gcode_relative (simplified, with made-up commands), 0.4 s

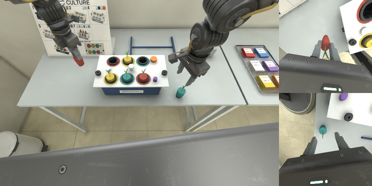R 408 -237 1015, 5 -1 -100, 95 30 4, 58. L 600 238 1010, 0 0 -100, -69 -72 0, 26. Base. Camera 115 -9 1444, 49 -6 -87, -12 -99 0

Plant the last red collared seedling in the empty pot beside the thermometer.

T1 G91 G1 X-5.0 Y-12.1 Z-11.0 A0.4 B1.9 C-7.8 S58.0
T2 G91 G1 X5.5 Y-93.5 Z15.4 A-0.2 B0.2 C0.7 S20.5
